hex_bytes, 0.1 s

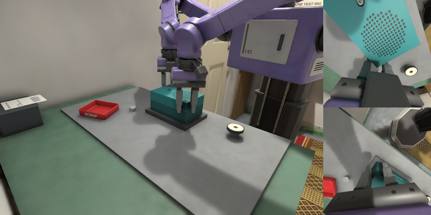R 35 244 710, 1 100 1, 100 -1 2, 33. L 80 244 530, 0 100 -2, 100 0 2, 32. Base. Camera 325, 1 42 91, 100 -2 0

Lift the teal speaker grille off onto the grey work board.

8087F97E6800800800AED8058057E5800800800AE4800800800
